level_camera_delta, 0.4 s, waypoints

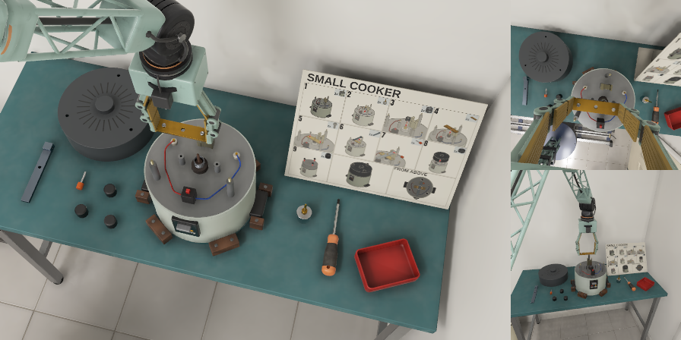R -149 1088 629, 0 100 0, 97 0 -24, 109. Base. Camera 2141, 0 90 44, 100 0 0

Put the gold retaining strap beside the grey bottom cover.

R385509598500500501490 B500500500
